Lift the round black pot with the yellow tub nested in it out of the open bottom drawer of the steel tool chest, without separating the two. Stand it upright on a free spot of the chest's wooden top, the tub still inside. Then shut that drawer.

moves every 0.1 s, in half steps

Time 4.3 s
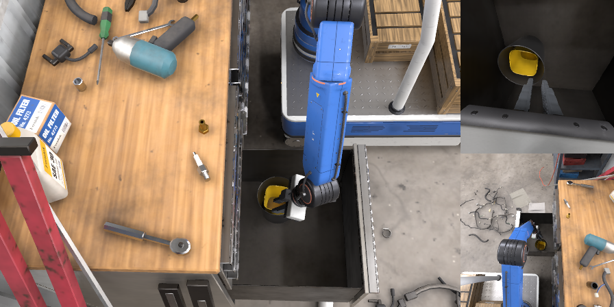C564 R507866374460590516480508402022

hold
R497512494
R493530490
R493544490
R493546493
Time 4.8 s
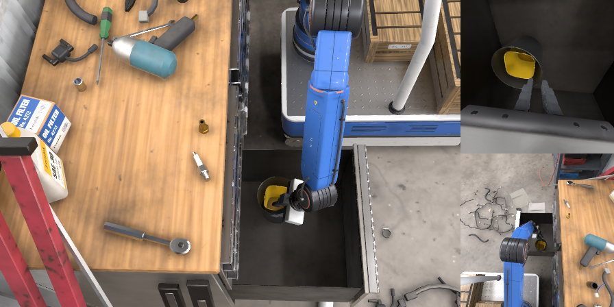C564 R506872372460590516480508402022

R497544500
R500534503
R503524503
R501516501
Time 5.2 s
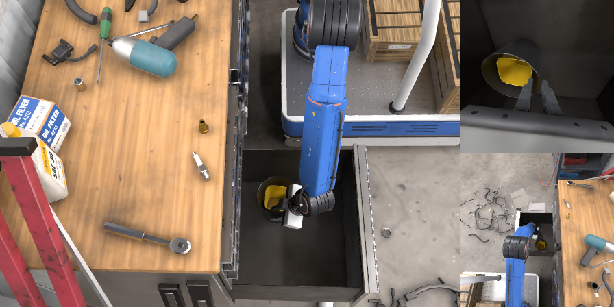C564 R506881372460590516480508402022

R501506501
hold
hold
R500496500500500500478
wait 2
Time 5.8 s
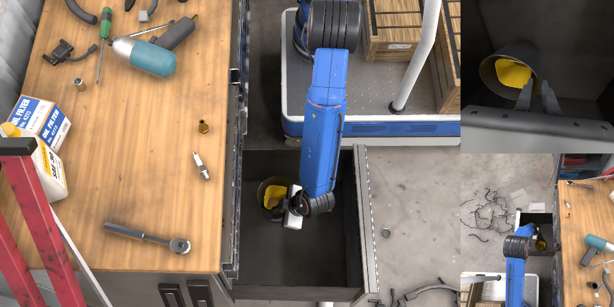C564 R506882372460590516480508402022

hold
hold
hold
hold
hold
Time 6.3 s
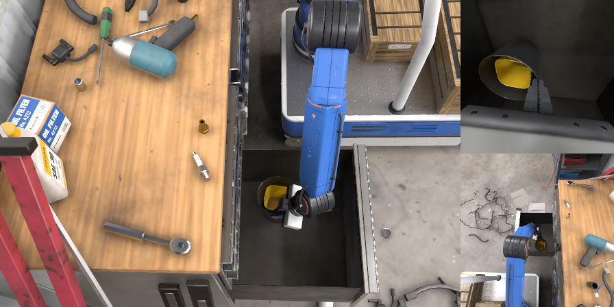C564 R506882372460590516480508402002

R501478501
R501456501
R500432500
R500414500
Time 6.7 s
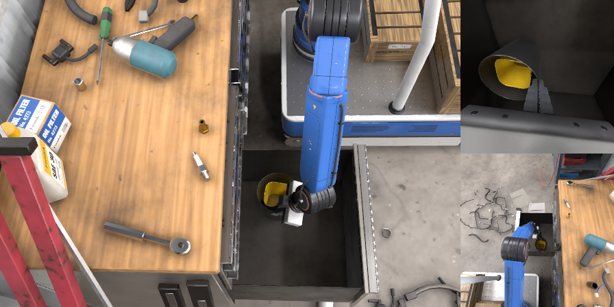C564 R506872372460590516480508402002

R501398499
R501390499500498500500
R501386499500496500500
R504386499501494501500
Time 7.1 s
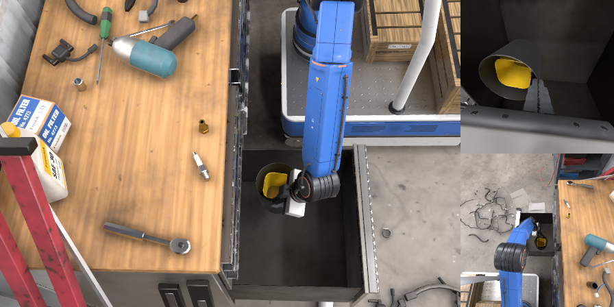C564 R506852372460591514482508402002

R507386498501490501500
R507388498501488501500
R508386497500488500500
R510386496500488500500
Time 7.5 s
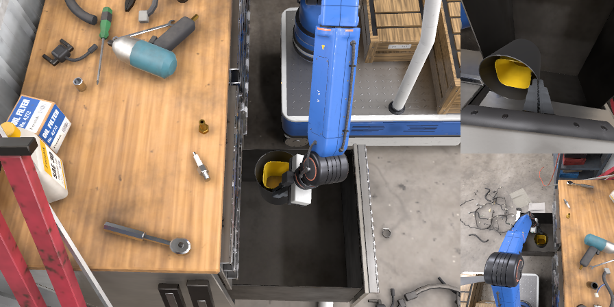C564 R508825371459590511491508401002

R510386496501488501500
R508388494501488501500
R508388494500486500500
R510386493500486500500
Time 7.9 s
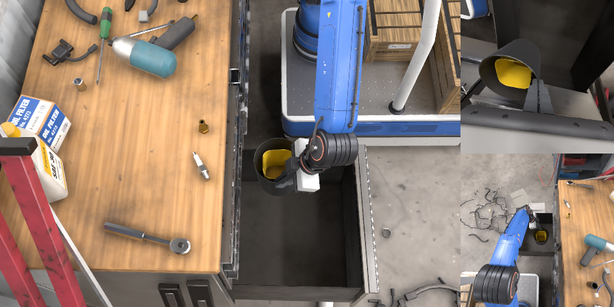C564 R509805370458590507500508400002

R511386494501488501500
R510388496501488501500
R508386494500488500500
R508386494500488500500
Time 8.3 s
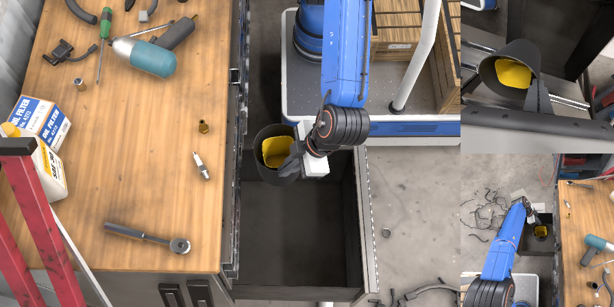C564 R511778368458591503510508401002

R510386496501486501500
R510388496500486503500
R510388496499488501500
R510388496500488500500
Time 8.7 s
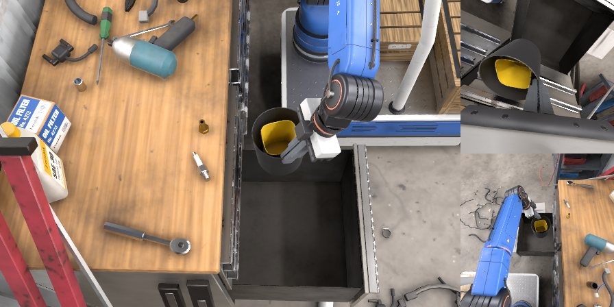C564 R513754367457590499520508402002

R510386496500486500500
R510388496501486501500
R510388496500488503500
R508388494499488501500
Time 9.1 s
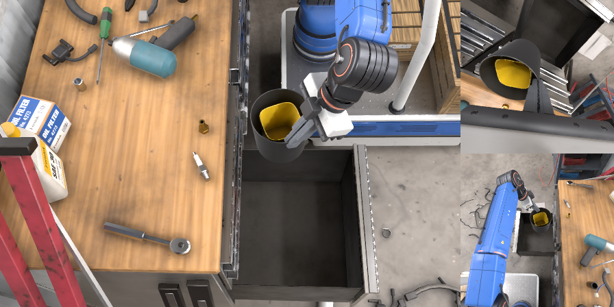C564 R515733366457590495529509405002

R504386496500488500500
R499386496500486500500
R487390496500486503500
R476392499500488503500
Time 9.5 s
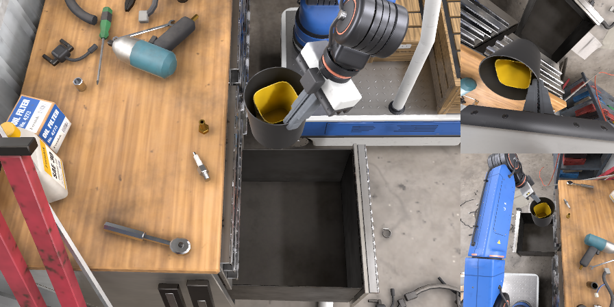C564 R513707365458590490539508408002

R456402499500488503500
R436414499499486501500
R417436500500486500500
R404458501500488503500
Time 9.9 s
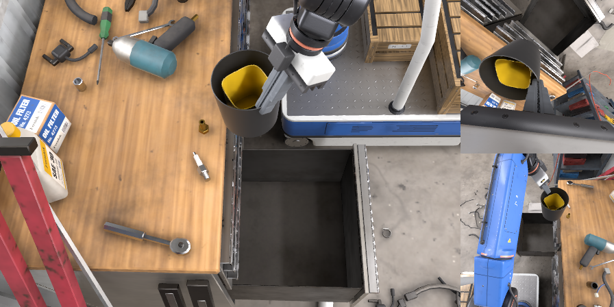C564 R501692364460591486548508412002

R397480503500488503500
R394494506500486503500
R391500506500486503500
R393498504500488503500
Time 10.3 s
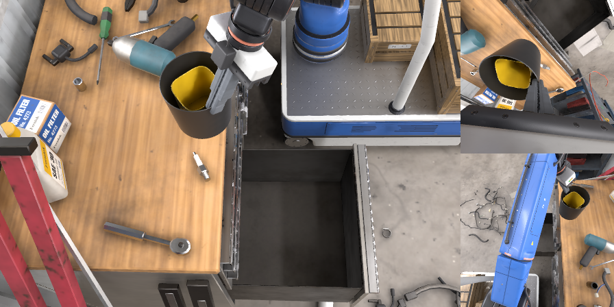C564 R475691365461590482557508419002

R393498504500490503500
R393498504500492503500
R395500504
R398502504501498501500
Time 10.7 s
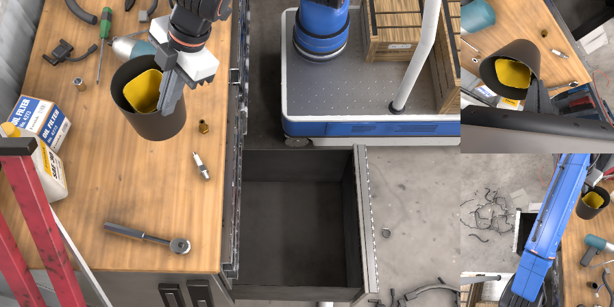C564 R451692366462590480562508422002

R411516503
R428530499499500501500
R455538501
R476540502
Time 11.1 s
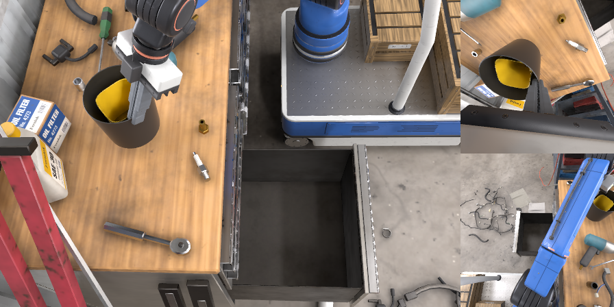C564 R437700366463590479562508422002

R493532504
R500522503
R503508503
hold
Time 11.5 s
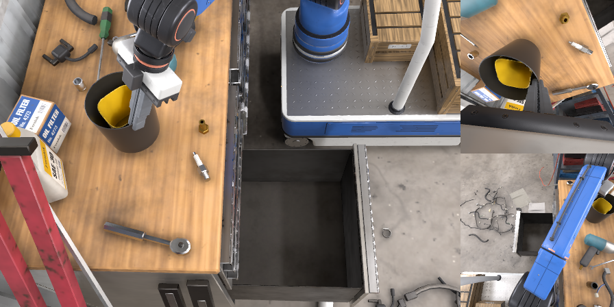C564 R436705366462590479562508422002

hold
R503494503501500501500
hold
hold
R501498501
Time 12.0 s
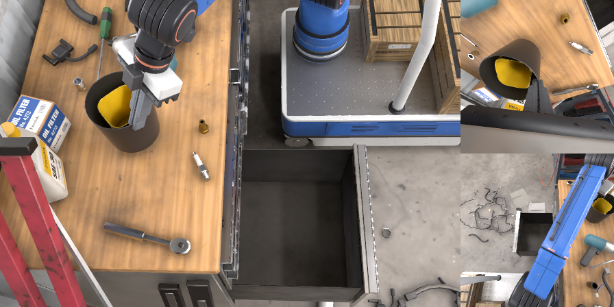C564 R436705366462590480562508422002

R501504501
R503506503
R503504503
R503506503
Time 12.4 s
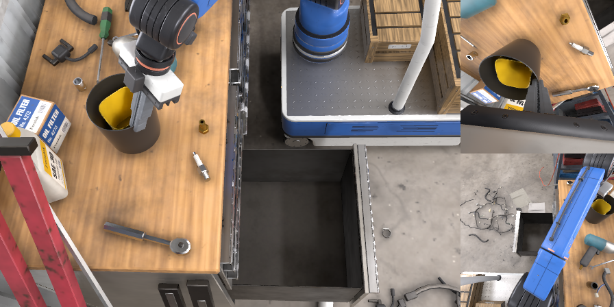C564 R437707366462590480562508422002

R501506501
R501504501
R503506503
R503508503
